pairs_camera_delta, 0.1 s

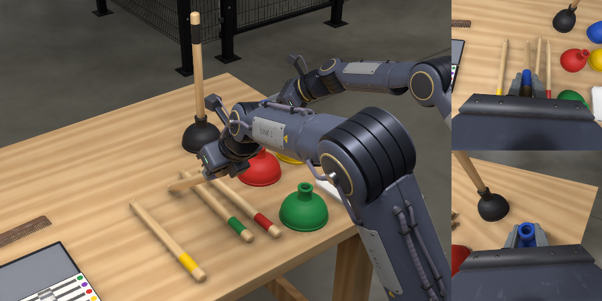R 100 -117 1607, -78 31 55, 34 -53 78, 31. L -24 40 1194, -32 39 86, 82 -33 46, 21. Camera 869, -3 -83 -56

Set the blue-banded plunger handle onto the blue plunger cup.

R: position x=-1 y=+1 z=+0 rotation rx=+0.2 ry=+0.3 rz=-0.4 grip=-1 | L: position x=-9 y=-21 z=+0 rotation rx=+2.6 ry=-1.1 rz=+1.5 grip=-1
